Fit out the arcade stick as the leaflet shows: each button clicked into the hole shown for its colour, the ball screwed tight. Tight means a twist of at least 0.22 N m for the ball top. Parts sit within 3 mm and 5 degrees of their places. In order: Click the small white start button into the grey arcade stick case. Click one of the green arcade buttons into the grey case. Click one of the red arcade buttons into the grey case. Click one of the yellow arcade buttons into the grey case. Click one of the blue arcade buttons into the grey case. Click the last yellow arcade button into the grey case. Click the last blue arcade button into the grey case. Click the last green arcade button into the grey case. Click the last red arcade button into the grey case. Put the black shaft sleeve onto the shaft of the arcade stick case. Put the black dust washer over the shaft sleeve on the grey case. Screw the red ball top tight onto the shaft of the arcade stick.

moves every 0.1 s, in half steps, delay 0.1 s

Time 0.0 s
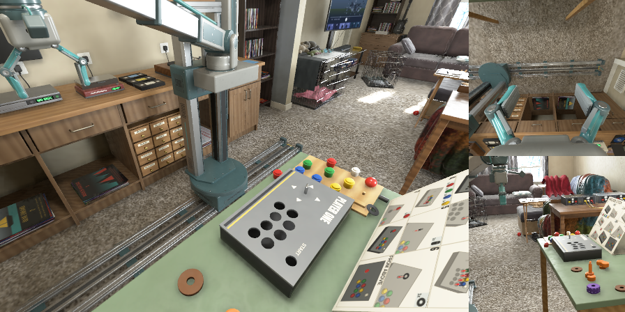C535 R411542362500600500430500428096e419492385

hold
B500496500
B500486500
B500471500
B500457500
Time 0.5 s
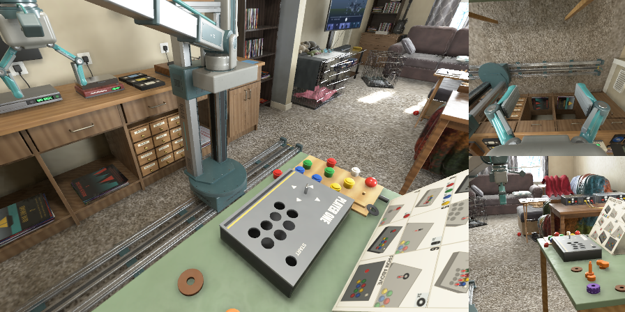C535 R409542360500600500430500428096e417492384

B500447500
B500441500
B500438499
B500439499
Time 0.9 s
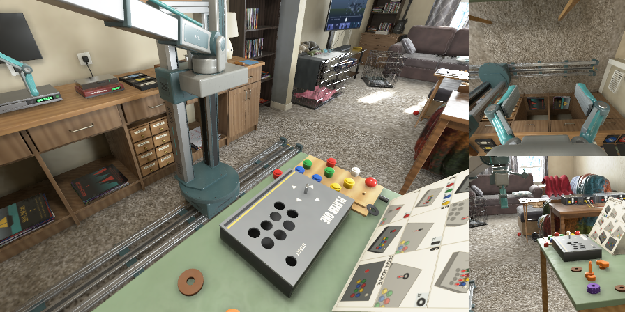C535 R392542343500600500430500428096e402492369

B500445500
B500454500
B500465500
B500479500
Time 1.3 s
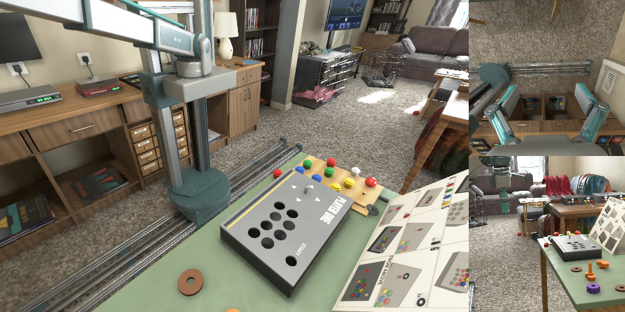C535 R376542327500600500430500429096e385492351

hold
hold
hold
hold
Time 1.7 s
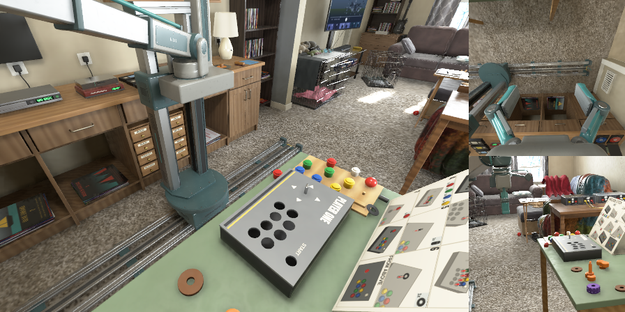C535 R374542325500600500430500428096e382492348

hold
hold
R526504509500502500460
R552512517500506500460
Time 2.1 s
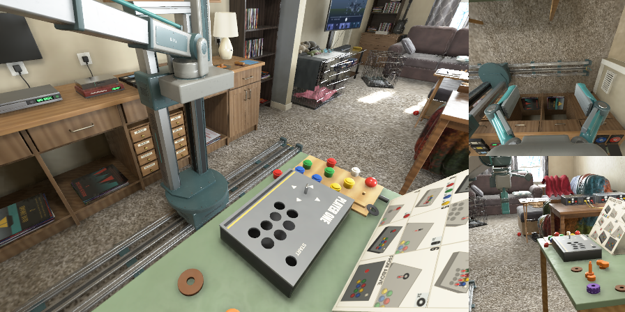C535 R374542325500600500430500429096e382492348

R584520527500510500460
R602524532500512500460
R617526537500514500460
R625528537500514500461
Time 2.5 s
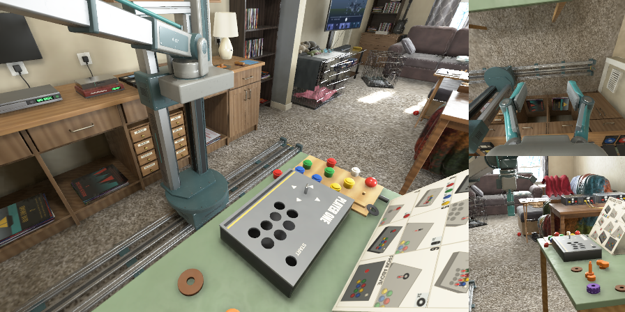C535 R388545329500600500426500433066e393495352

R630528541500514500500
R630528541500514500500
R630528541500514500500
R630530541500514498500
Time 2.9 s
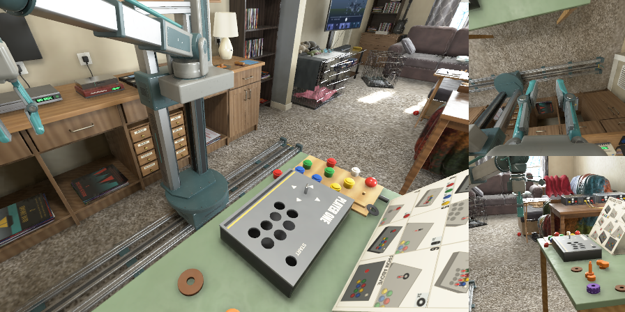C535 R411550336499600500420499439034e413499359

R632530540500514498500
R630530541500514498500
R632530540500514500500
R630530541502514500500
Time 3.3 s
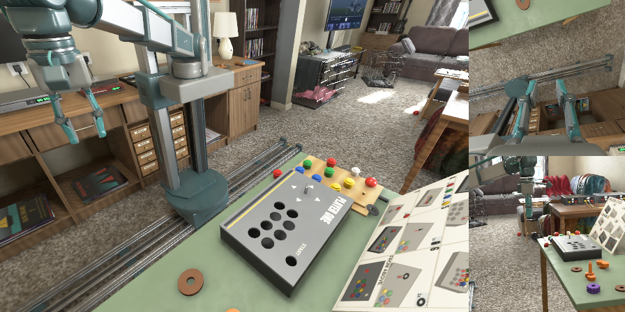C535 R434556343500600499416499446034e433504367

R630528541502514500500
R630528541500514498500
R630528541500514498500
R630528541500514498500
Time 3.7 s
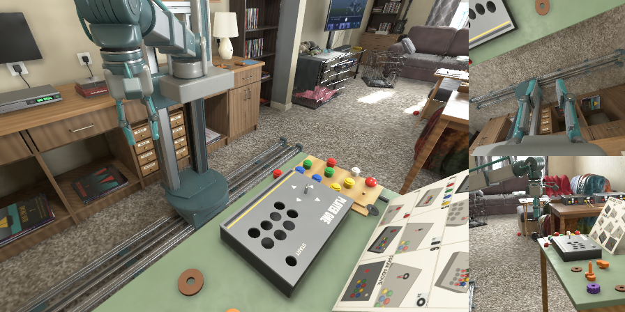C535 R457561351500600500411500454034e453509374

R629530539500514500500
R630530541500514500500
R632530540500514500500
R630528541500514498500
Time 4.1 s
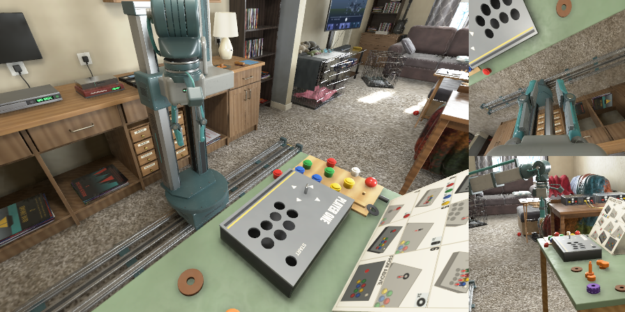C535 R480566358499600500408499462034e473514381

R630528541500514498500
R630528541502514498500
R632530540502514500500
R632530540500514500500
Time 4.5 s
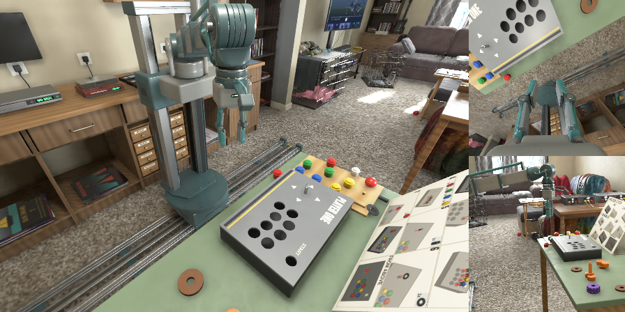C535 R503571365500600500405500470034e493518387

R630530541500514500500
R630528541500514498500
R630528541500514498500
R630530541500514498500
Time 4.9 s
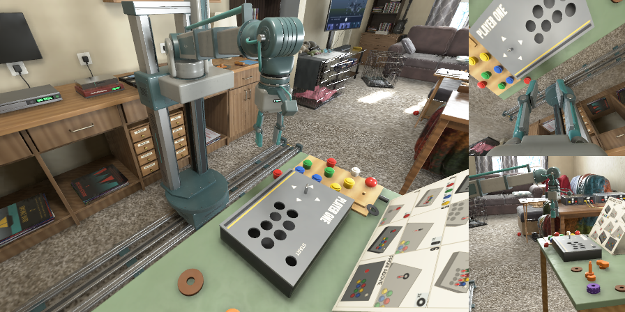C535 R526576372499600500402499478034e513523393

R630530541500514498500
R630528541500514498500
R630528541500514500500
R630530541502514500500
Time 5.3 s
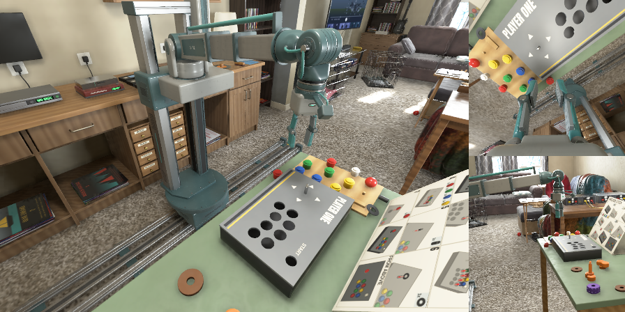C535 R548581379500600499401500487034e533527399

R630530541502514500500
R630528541500514498500
R632528540500514498500
R632530540500514498500
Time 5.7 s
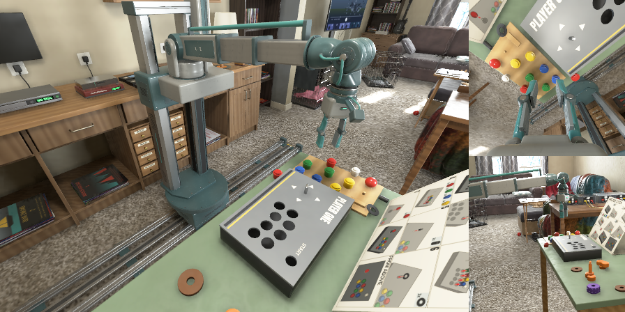C535 R571586386499600500400499496034e553531404

R629532539500514500500
R625534539500514500500
R608538535500512498500
R586544526502510498500
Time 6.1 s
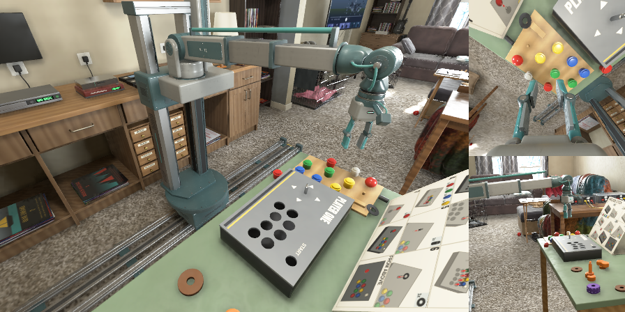C535 R594592393499600500400499504034e574536409

R554544516
R528540509
R509528504
R502518502
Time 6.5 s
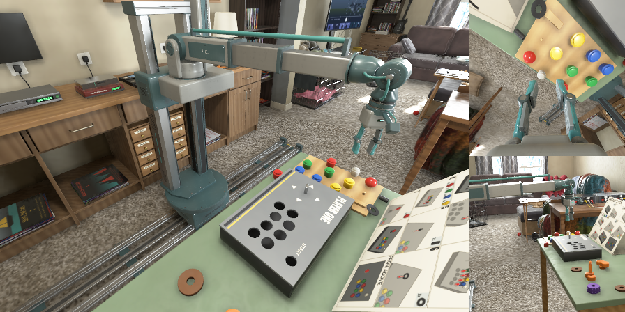C535 R603600395500600500400500508034e584543412

R500508500
hold
hold
hold
R506514509
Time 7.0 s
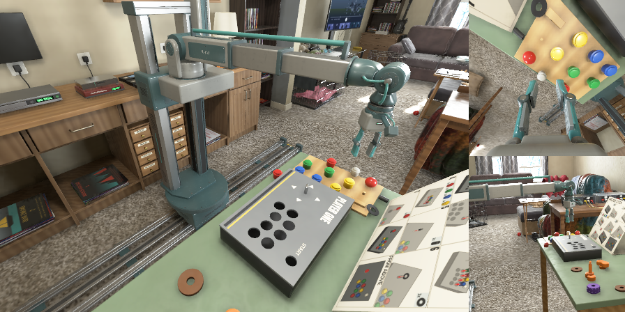C535 R603601396500600500400500508034e585545412

R514528518
R519542525
R521546527
R518544521
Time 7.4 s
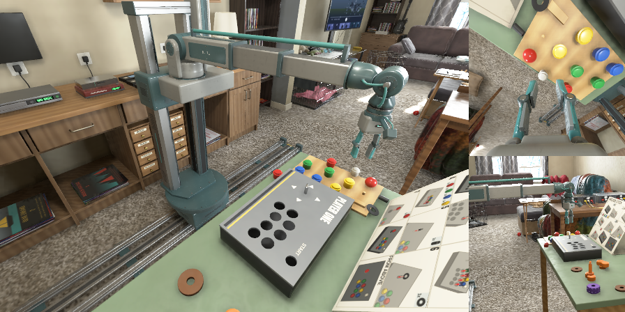C535 R605605398500600500400500508034e586548414

R513538516
R505526507
R503518504
hold
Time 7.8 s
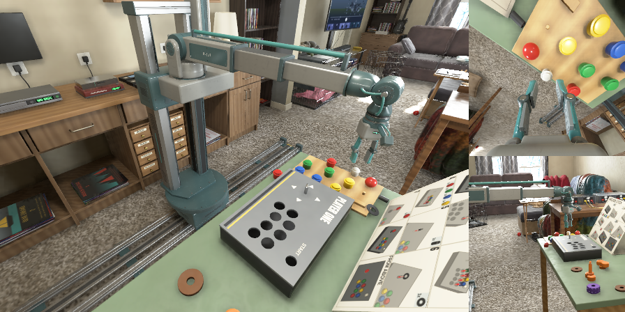C535 R608612401500600500400500508034e588554417

hold
hold
hold
R498520500
R500540500
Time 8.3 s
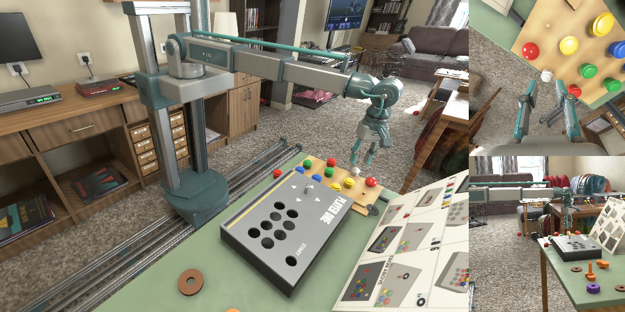C535 R608613401500600500400500508034e588555417

R500546500
R500536498
R500520500
hold
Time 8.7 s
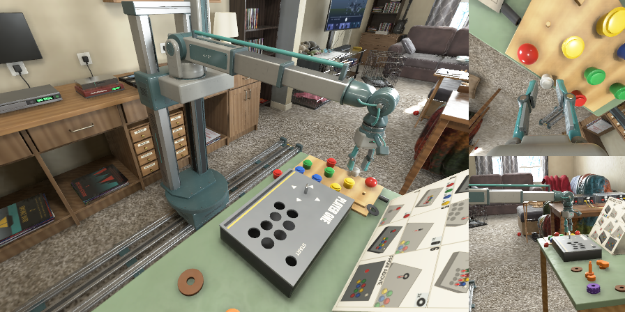C535 R608620401500600500400500508034e588561417

hold
R500500500500500500474
hold
hold
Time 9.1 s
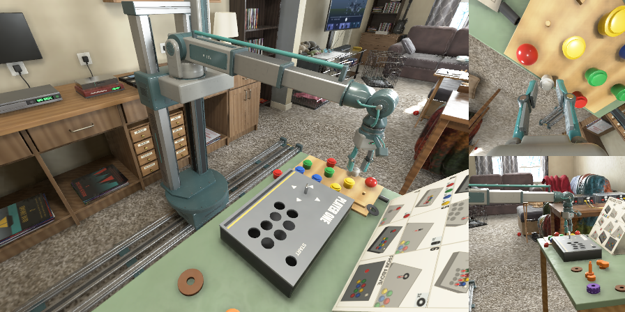C535 R608621401500600500400500508033e588562417

hold
hold
hold
hold
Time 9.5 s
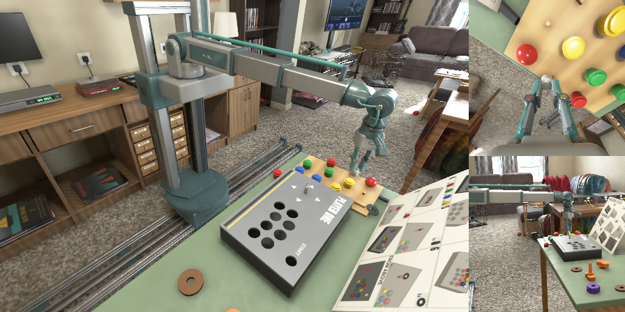C535 R608620401500600500400500508018e588562417

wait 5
R500480500
R500458498
R490432488
R474422472500502500500
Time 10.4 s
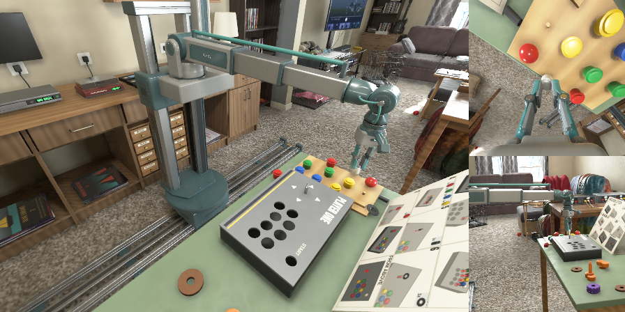C535 R608616401500600500400500508018e588559417

R453428446
R433444423
R420464409500502500500
R414478402
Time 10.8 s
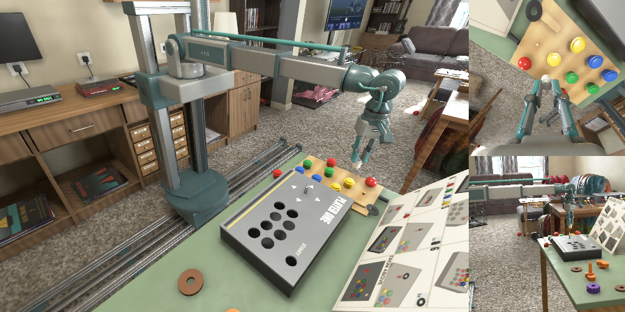C535 R599604391500600500400500508018e582548410

R412486401498502500500
R412486399498502502500
R412486399
R412486399500502500500
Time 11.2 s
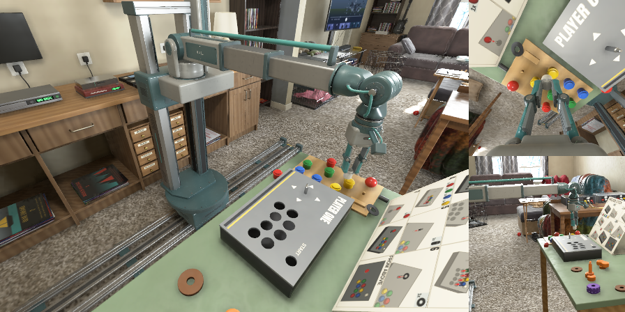C535 R584602374500600500400500510018e569545395

R412488399500502500500
R412488401
R412486401498502500500
R412486401498504500500
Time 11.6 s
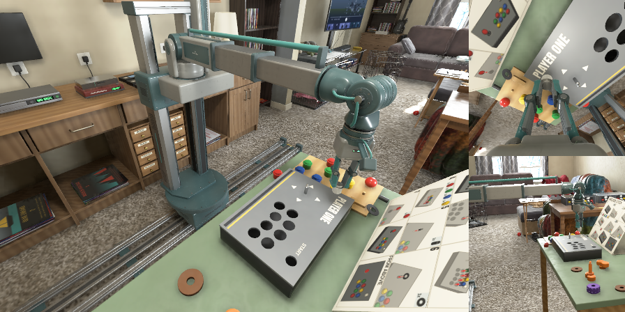C535 R568599356500600500401500511018e556543379

R412486399
R412488399
R412488399500502502500
R412488401
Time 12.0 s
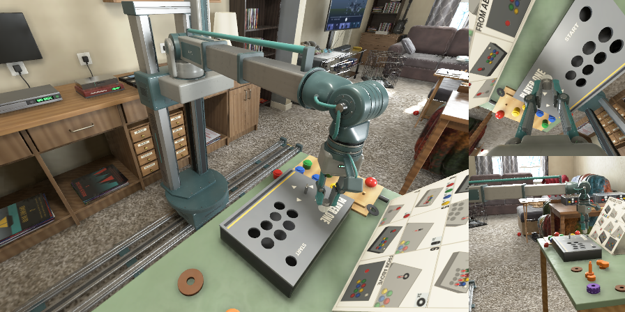C535 R553597338500600500401500512018e542541363

R412492399500502500500
R414498402500502500500
R427516416
R445534437
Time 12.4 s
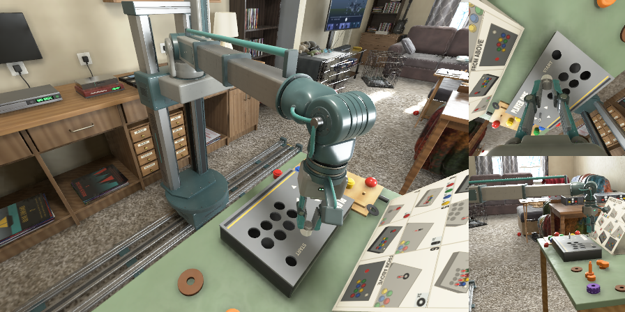C535 R537596321500600500401500514018e529540346

R467544464
R485542483
R495530495
R500518498
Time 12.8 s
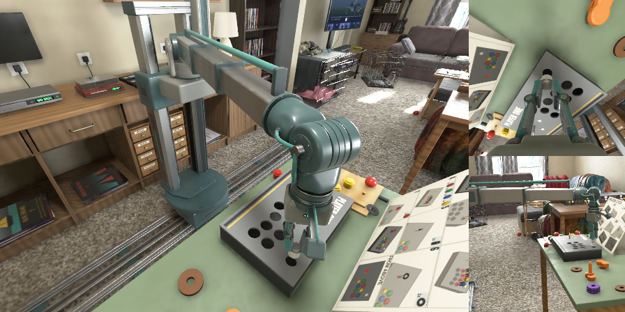C535 R532603315500600500401500514018e523545338

R500508500
hold
hold
R500510502
R500522502
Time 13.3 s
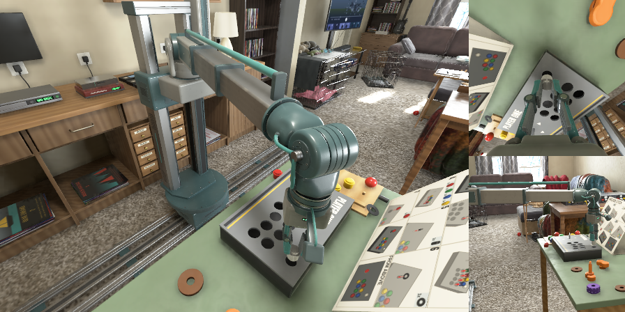C535 R532604314500600500401500514018e523547338

R500532500
R500536500
R500536500
R500536502
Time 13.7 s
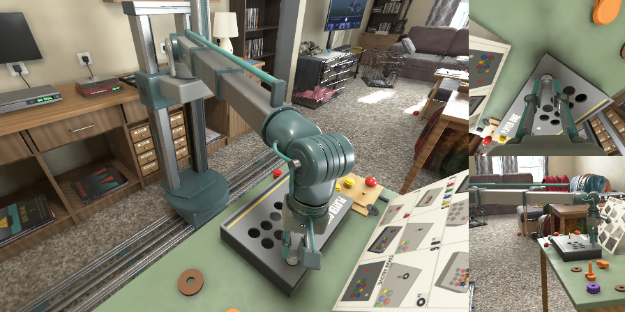C535 R532609315500600500401500514018e523552338

R500530500
R500524500
R500508500
R500500502
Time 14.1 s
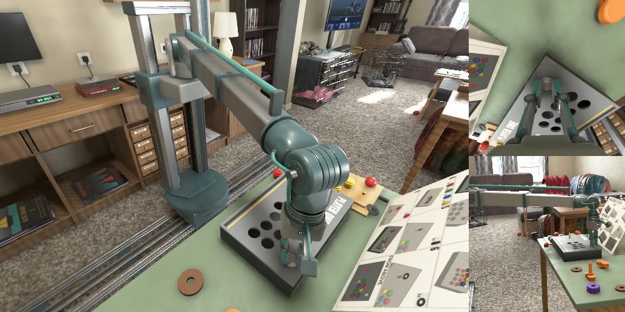C535 R531613314500600500401500514018e523555338

R500496502
hold
hold
R500496502500502500515
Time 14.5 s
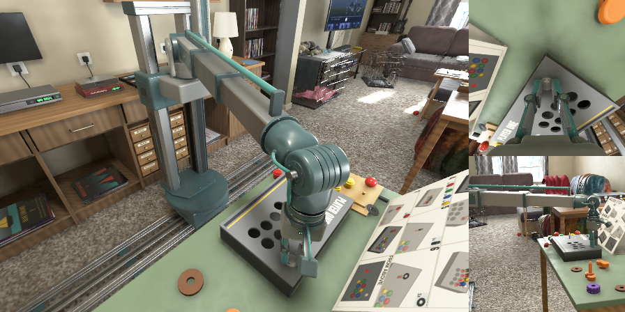C535 R531613314500600500401500514018e523555338

R500496502500502500506
hold
R500500500
hold
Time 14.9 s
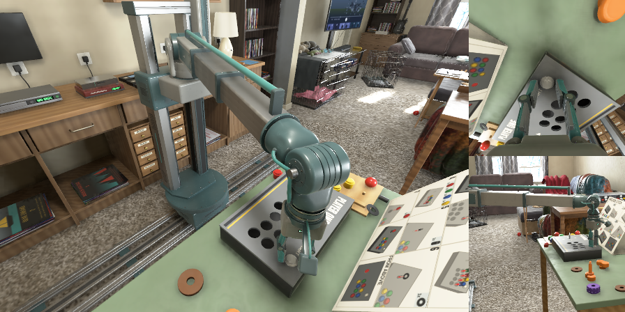C535 R532612315500600500401500514031e523555338

hold
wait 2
R500480500
R503460504
R512440522
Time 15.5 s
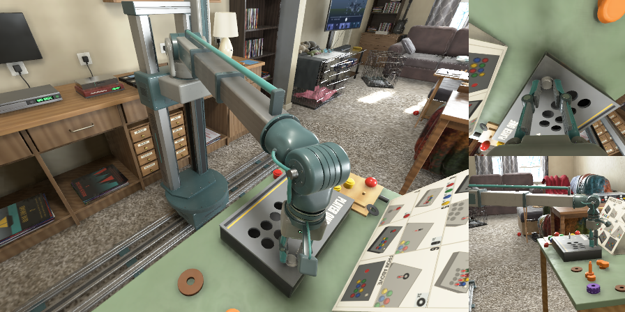C535 R532612315500600500401500515024e523554338

R527436544500500500514
R544448571
R558470593
R567488605
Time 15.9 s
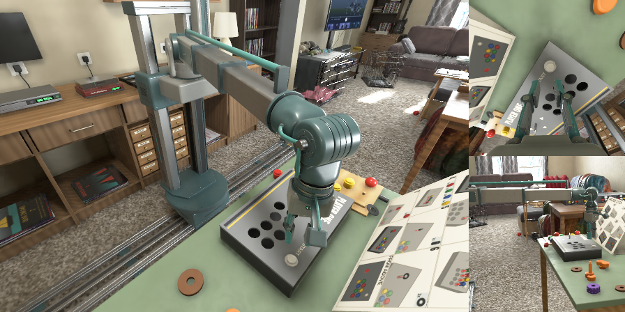C535 R535602321500600500401500515030e526545344

R567496609
R568498611
R568500611
R568500611
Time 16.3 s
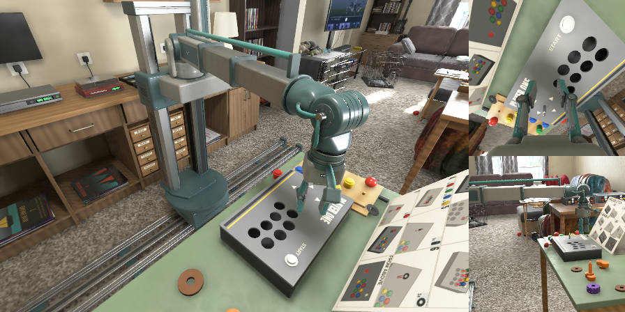C535 R547600340500600500401500514038e536544362

R567500609
R568500611
R568500611
R568500611
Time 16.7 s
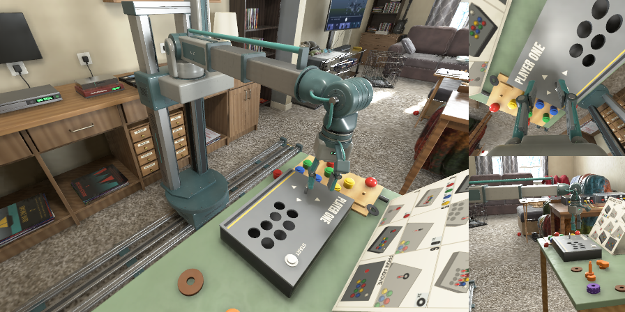C535 R559600359500600500401500514038e546544380

R567500609
R567502609
R567502609
R565510610
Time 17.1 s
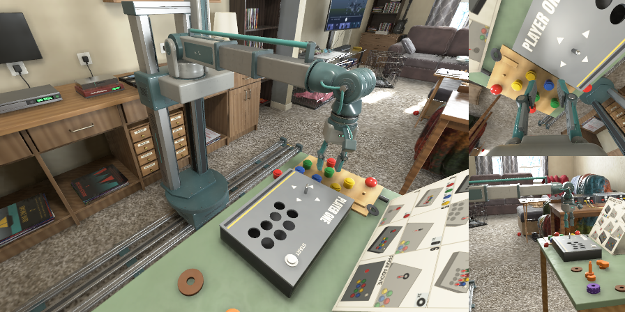C535 R571600378500600500401500515038e556544398

R562520604
R550538584
R537552558
R520554533
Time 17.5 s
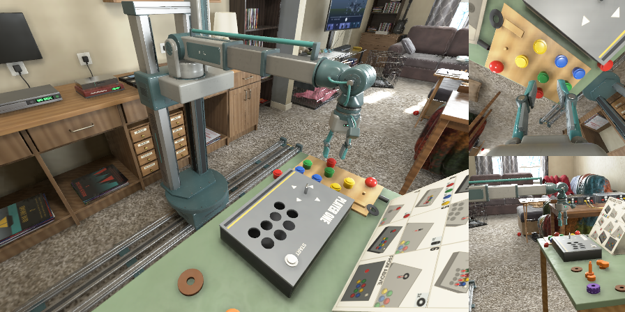C535 R582603397500600500401500515038e565547415

R509548515
R503532506
R500520500
R500508500
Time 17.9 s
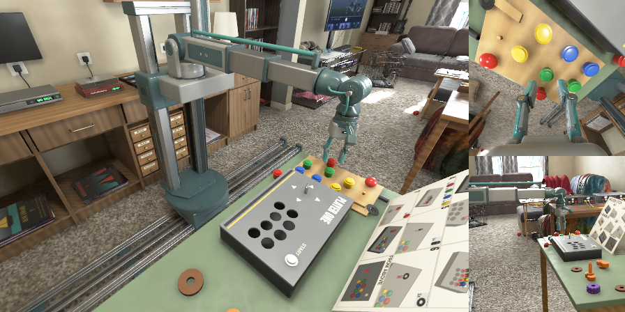C535 R584612401500600500401500515038e567554418

hold
hold
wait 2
R500520498
R500540498
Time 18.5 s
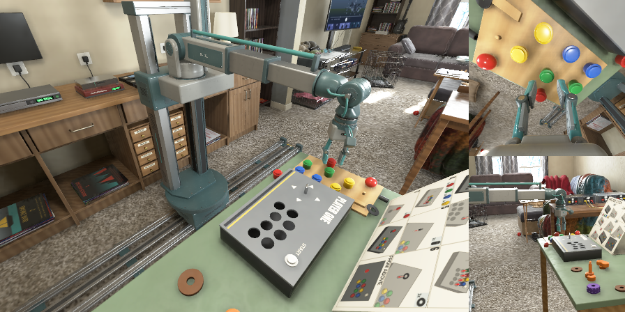C535 R585613401500600500401500515038e567555418

R500546498
R500536498
R498520500
hold
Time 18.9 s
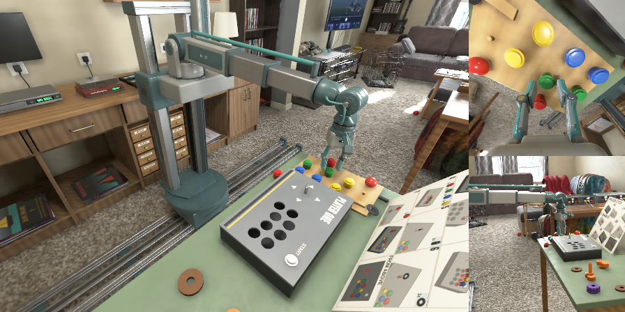C535 R584619400500600500401500515038e567561418

hold
R500500500500500500474
hold
hold
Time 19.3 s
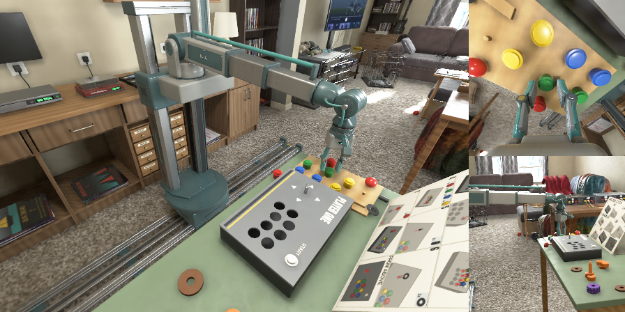C535 R584620400500600500401500515037e566561418

hold
hold
hold
hold
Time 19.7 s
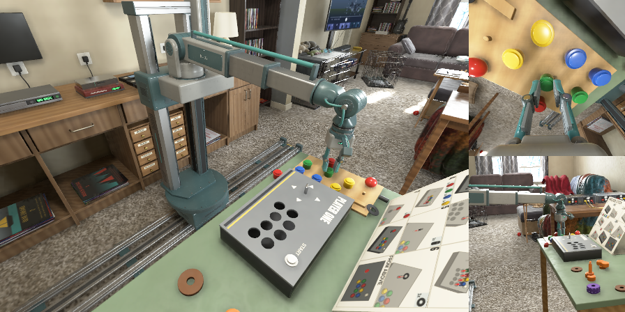C535 R584620400500600500401500515024e566561418

hold
R500480500
R500456500
R500428498
R495410495
R481404475
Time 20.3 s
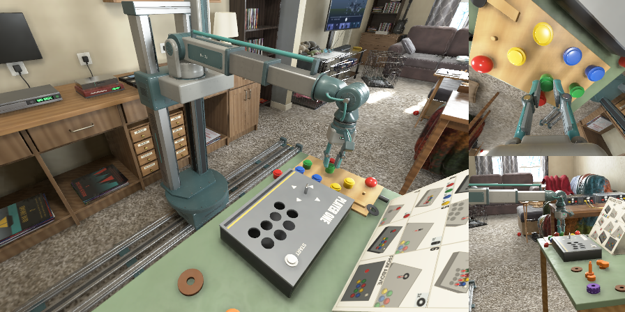C535 R584614400500600500401500515024e566556418

R461408454
R440430430
R426456412
R419478403
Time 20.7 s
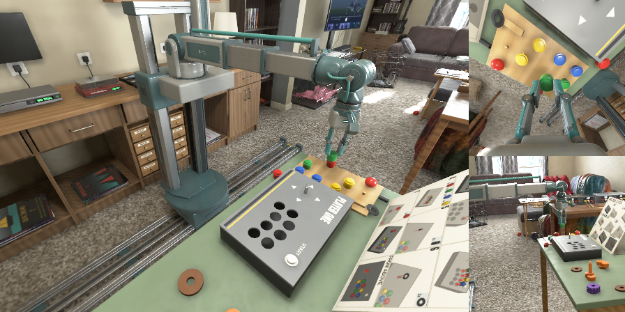C535 R579598394500600500401500514024e562542412

R416488400
R416490398
R416490398
R416490398
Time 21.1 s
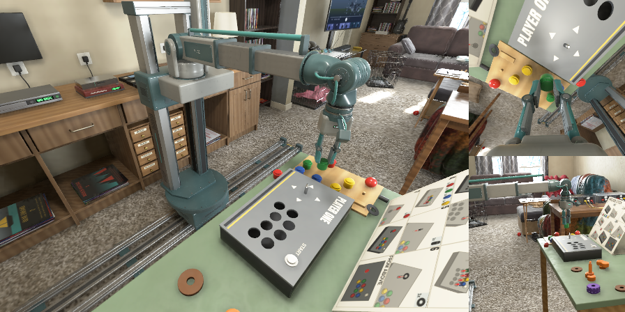C535 R564595377500600500401500515024e549539397

R414492400
R414498400
R419508403
R434528419
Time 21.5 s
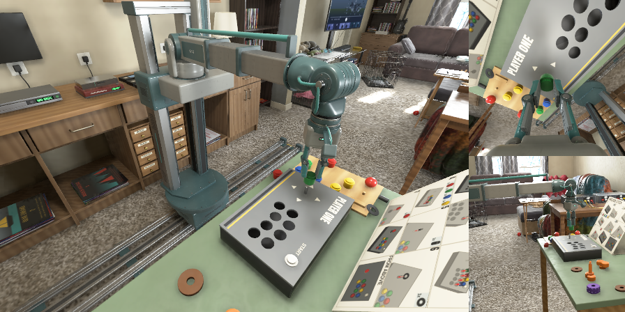C535 R549594359500600500401500514024e537538380

R452544442
R472550469
R487546486
R495532495
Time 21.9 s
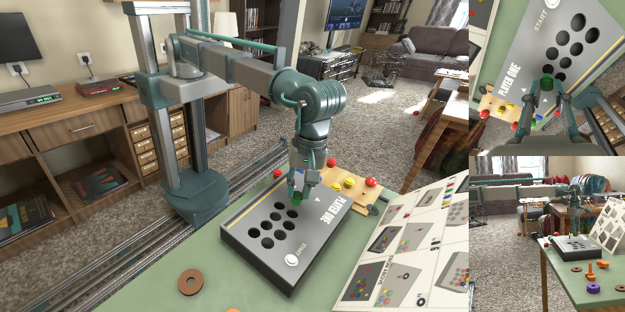C535 R540600347500600500401500514024e529543370

R500518498
hold
hold
hold
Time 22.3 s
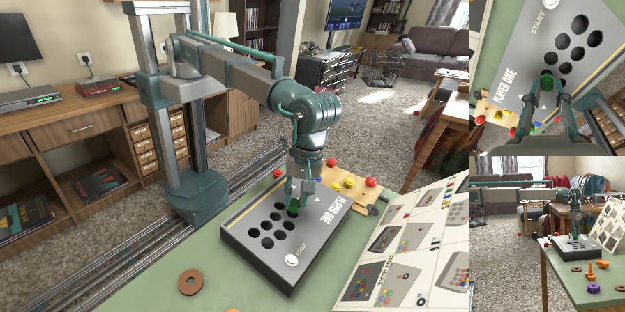C535 R539604347500600500401500514024e528547369

R500512500
R500522500
R500532498
R500534498
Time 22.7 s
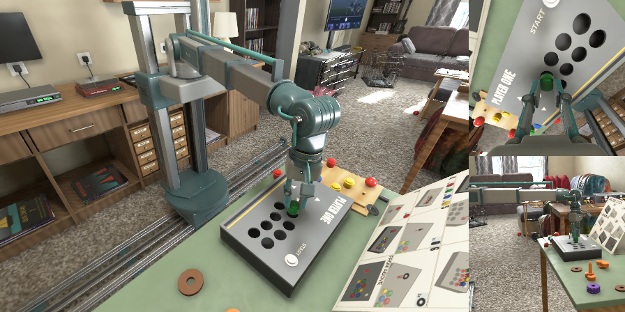C535 R539606347500600500401500515024e528549369

R500536500
R500534500
R500532500
R500522500
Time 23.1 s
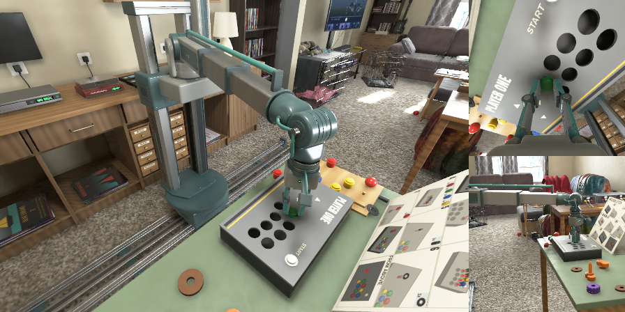C535 R539613346500600500401500515024e528554369

R500508500
R500498500
R500496500
hold
